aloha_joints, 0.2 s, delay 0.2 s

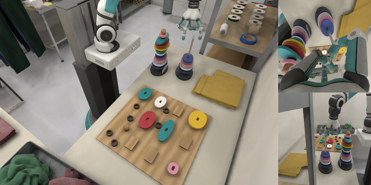R joints -47 16 100 -14 67 108, 443 334 297, 13 -19 -97, 56 -79 23, 112, tips 0 28 100, 26 -8 108, 48 66 147, -49 66 147, -26 -8 108. Torso joints 690. Base. Camera 719 -626 842, -37 54 -76, 83 56 0
[-0.825, 0.281, 1.746, -0.244, 1.174, 1.878, 0.71, 0.000, 0.028, 0.100, 0.026, -0.008, 0.108, 0.048, 0.066, 0.147, -0.049, 0.066, 0.147, -0.026, -0.008, 0.108, 0.690, 0.000, 0.000, 0.000]

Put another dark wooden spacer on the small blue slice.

[-0.690, 0.064, 1.948, -0.288, 1.112, 1.553, 0.71, 0.000, 0.028, 0.100, 0.025, -0.008, 0.109, 0.048, 0.066, 0.146, -0.048, 0.065, 0.146, -0.025, -0.008, 0.109, 0.690, 0.000, 0.000, 0.000]
